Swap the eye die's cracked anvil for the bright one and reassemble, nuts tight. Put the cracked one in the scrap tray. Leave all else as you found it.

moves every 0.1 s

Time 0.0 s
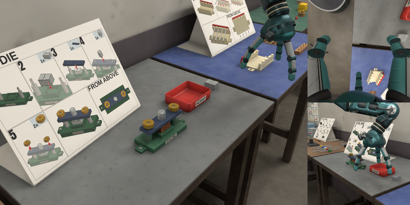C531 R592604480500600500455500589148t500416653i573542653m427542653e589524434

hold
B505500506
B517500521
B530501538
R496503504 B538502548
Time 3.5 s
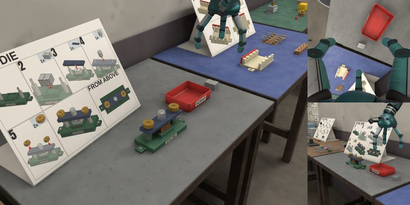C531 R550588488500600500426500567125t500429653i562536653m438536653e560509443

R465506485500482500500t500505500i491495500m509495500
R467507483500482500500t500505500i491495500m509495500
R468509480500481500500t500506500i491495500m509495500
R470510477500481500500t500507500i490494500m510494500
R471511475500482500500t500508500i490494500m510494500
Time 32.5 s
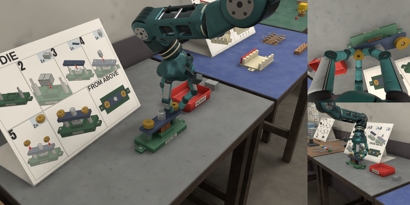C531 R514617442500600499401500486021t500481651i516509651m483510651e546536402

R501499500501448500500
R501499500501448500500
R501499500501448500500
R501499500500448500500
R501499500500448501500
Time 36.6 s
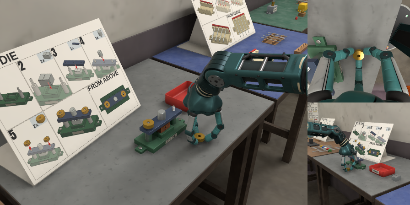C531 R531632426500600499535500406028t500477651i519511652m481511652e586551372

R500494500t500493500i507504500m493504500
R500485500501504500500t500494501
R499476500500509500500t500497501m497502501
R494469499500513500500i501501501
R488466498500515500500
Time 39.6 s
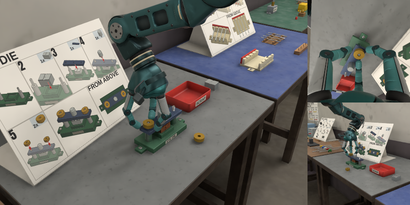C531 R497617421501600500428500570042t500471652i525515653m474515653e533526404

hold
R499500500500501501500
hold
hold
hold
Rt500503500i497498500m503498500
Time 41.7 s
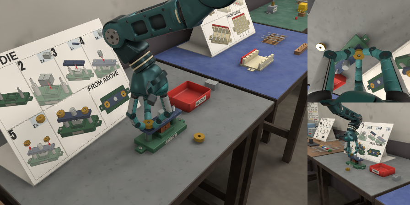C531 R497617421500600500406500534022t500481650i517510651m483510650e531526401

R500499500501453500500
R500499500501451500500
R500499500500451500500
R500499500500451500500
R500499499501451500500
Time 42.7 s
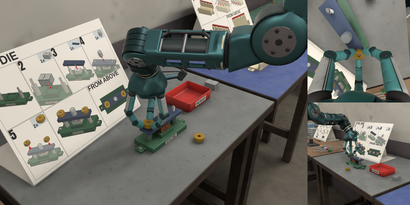C531 R497617421501600500492500400022t500481650i517510651m483510650e556545383

R501500499500451501500
R501500499500450501500
R501500500500452501500
R501500500500460501500
R501500500499469500500
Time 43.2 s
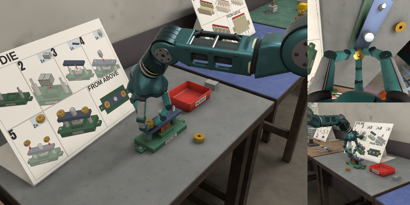C531 R497617421500600501572500430022t500481650i517510650m483510650e568549381

R501500500499482500500
hold
hold
hold
R501499500t500515492i478488487m521488487
R501498500t500501500i499500500m501500500
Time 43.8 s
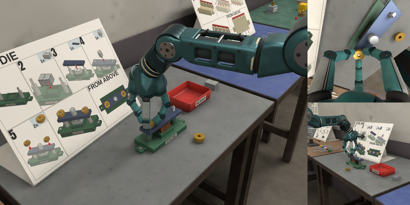C531 R497617421500600501582500443022t500481650i517510651m483510650e569549381

R501497500499502500500t500499500i501500500m499500500
R501497500499505500500t500499500i501501500m499500500
R501497500499514500500t500499499i501501499m500500499
R501498499499524500500t500498499i502501499m499500499
R500498499500535500500t500497500i503502500m498501499
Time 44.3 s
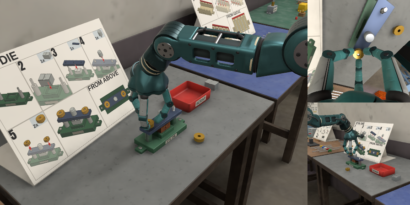C531 R497616421500600500569500427028t500477650i519511651m480511651e568549381

R500499499500544500500t500497500i502501500
R499499500500549500500i502501500m498501500
R499499500500551500500t500498501i503502501m497502501
R499500500500552499500t500497501i503502501
R499500500500552499500t500497502i503502502m497502502
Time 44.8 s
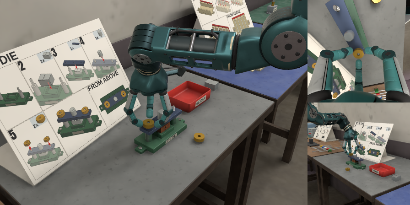C531 R497615421500600500485500401036t500474651i523513651m477513651e556546383

R499500500500552500500i502501501
R500500500500552500500t500498501
R500500500499551499500
R500500500499551499500
R500500501499552500500
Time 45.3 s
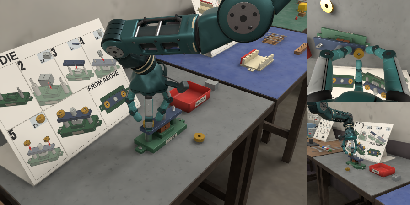C531 R497615421500600501410500457041t500471652i525514652m475514653e539536391

R500500500499552500500
R500499500499551500500i501500500
R500499501500551500500
R500499501500552500500
R501500500499552500500
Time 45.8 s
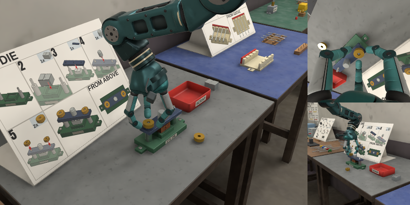C531 R497615421500600501414500550042t500471652i525515652m475514653e533528401

R501500500499551500500
R500500501500551500500
R500500501500551501500
R501501500500551501500
R501502500500552501500m499500500
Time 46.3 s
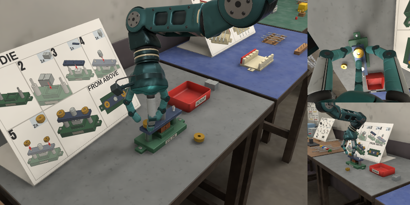C531 R497615421500600500493500600042t500471652i526515652m475514653e546536402

R501502500500552501500
R501502500500551500500
R500502500500551500500
R500502499500551501500
R501503499501551501500
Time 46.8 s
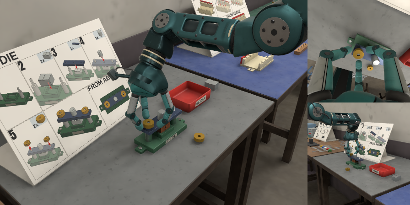C531 R497616421500600499579500562042t500471652i526515652m475515653e561545392

R501502500501543500500
R500502500501533500500
R499502500500518501500
R500501500500506501500
hold
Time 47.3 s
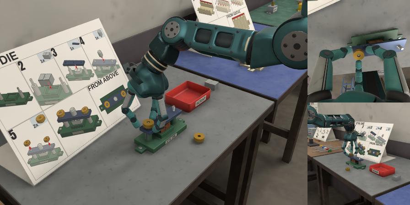C531 R497617421499600499599501516042t500471652i526515652m474515653e567548386

hold
hold
Rt500505500i496498500m505497500
R500500500500499499500t500511500i491495500m510494500
R500500500500498499500t500504499i494497498m506497498
R500500500500496500500t500515493i480488490m520488489
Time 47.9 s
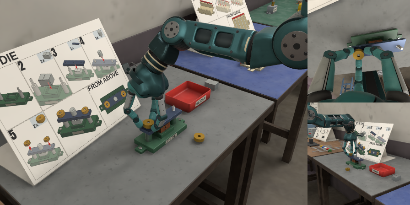C531 R497617421500600500598500517028t500477653i520511652m481511653e567548386

R500500500500486500500t500526485i469482478m531482477
R500499500500475500500t500525487i471483481m528483481
R500498500500462500500m528484481
R500498500500453500500t500524487i471483480
R500499501500450500500t500526485i469482477m530482478
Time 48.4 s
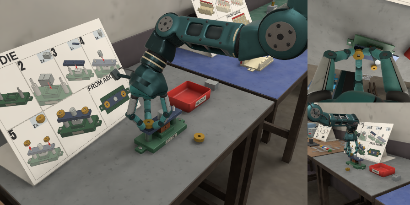C531 R497617421500600500575499566022t500480651i517510651m484509650e560545392

R500498500500449500500t500529483i466480473m533480474
R500498500499448500500t500532480i463478469m536479469
R500499500499448499500m536479469
R500499500500449500500t500531480
R500498500500449500500
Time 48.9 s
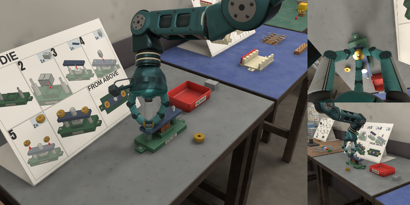C531 R497617421500600500488500599022t500480651i517510650m484509650e544535403

R500498500500449499500
R500499500500449499500
R500499500499449500500
R500498500500448500500
R500498499500448500500
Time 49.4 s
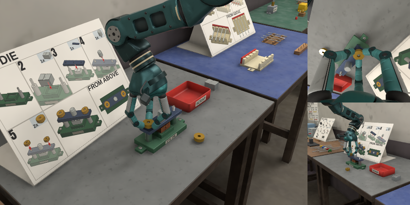C531 R497617421500600500411500546022t500480650i517510651m484509650e531526402

R500499499500449500500
R501499500500449500500
R501499500501449500500
R501499500501449500500
R501499500501448500500
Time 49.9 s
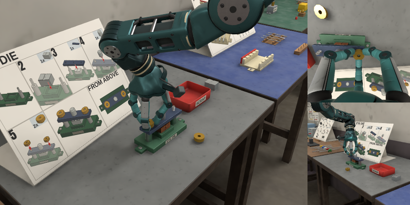C531 R497617421500600499412500453022t500481650i517510651m484509650e538535391

R501499500501448500500
R501499500500449501500
R501499500500449501500
R501499500500449501500
R501499500500449501500i463478468m536478470
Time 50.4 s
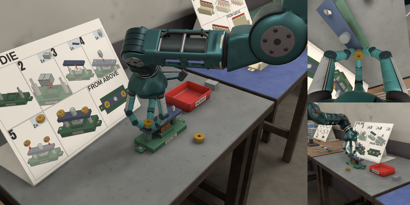C531 R497617421501600499489499401021t500481650i517510651m484509650e555545383

R501499500500448501500
R501499500500449501500
R501499500500451501500
R501499500500459502500
R501499500500468502500
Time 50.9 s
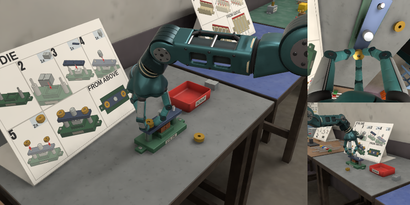C531 R497617421501600500571499430021t500481650i516509650m484509650e568549381

R501499500500481501500
hold
R500499500499499501500
hold
hold
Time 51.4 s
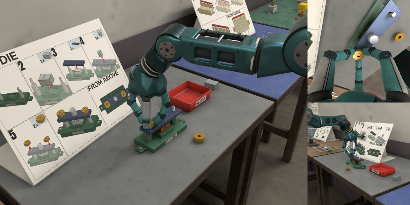C531 R497617421500600501582500443021t500481650i516509650m484509650e569549381

hold
hold
R501498500t500518491i477486485m522486486
R501497500500501500500t500502499i497498499m503498499
R501497500500502500500t500499500i501500500m499500500
R500496500500504500500t500499500i501501500
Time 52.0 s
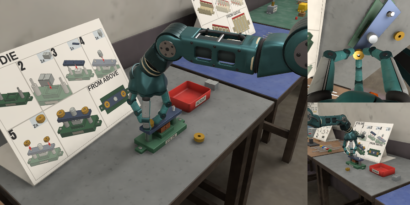C531 R497616421500600500581500441026t500478651i518510651m481511652e569549381

R501496500500513500500t500499499i501501499m499500499
R501497500500523500500t500498499i501501499m499501499
R500499499500535500500t500495500i505503500m496503500
R499499500500544500500t500493501i506503501m494503501
R499499500500549500500t500495501
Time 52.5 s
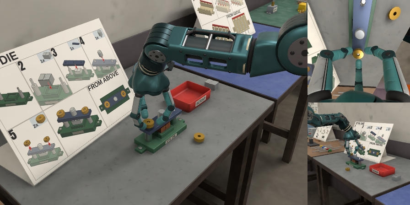C531 R497615421500600500533500406038t500472651i523513651m477514652e565548381

R499500500500552500500t500498501i503502501
R499500500500552500500i502501501
R499500500500551499500t500500501
R499500500500551499500
R499499500499552500500
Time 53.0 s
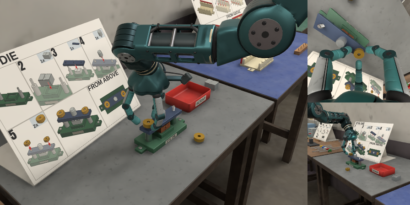C531 R497615421499600500441500420041t500471652i525514652m475515652e549542385

R500500500499552500500
R500500500499551499500
R500499500499551499500
R500499500500552500500
R500500500500552500500
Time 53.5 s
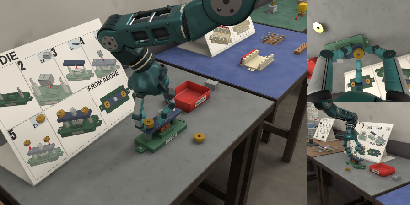C531 R497615421500600501400500504041t500471652i525514652m475515652e535531395

R500500501499551500500
R500499501499551500500
R500500501500552500500
R501500501500552500500
R501500500500551501500
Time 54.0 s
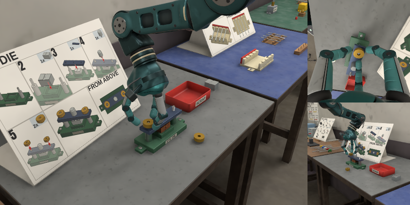C531 R497615422500600501447500585041t500471652i525514652m475515652e536529403

R501500500500551501500
R501501500500551500500
R500501500500552501500
R500502500500552501500
R501502500500551501500
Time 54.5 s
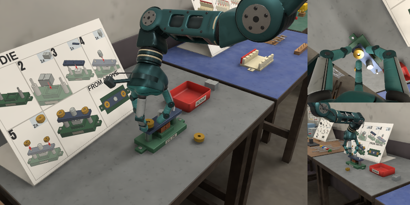C531 R497616421501600500541499591041t500471652i525514652m475515652e552540399

R501502500500551500500
R501502500500551500500
R500502500500550501500
R500503499501543501500
R500503499501533500500
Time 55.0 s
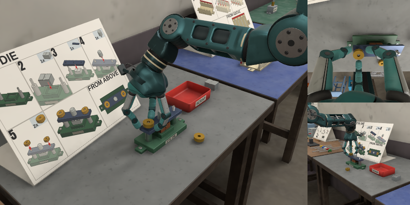C531 R497617421500600500596500527041t500471652i525514652m475515652e565547388

R500501500501519500500
hold
hold
hold
hold
Rt500505500i496498500m503498500
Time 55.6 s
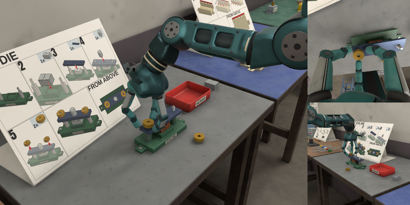C531 R497617421500600500599500516041t500471653i525514652m475515652e567548386

R501500500500499500500t500511500i491495500m508495500
R500500500500498500500t500504499i495497499m504497499
R500500500500496500500t500515493i481489490m519489491
R500500500500486500500t500525485i469482478m531482479
R500499500500475500500t500529483i466481474m533481475
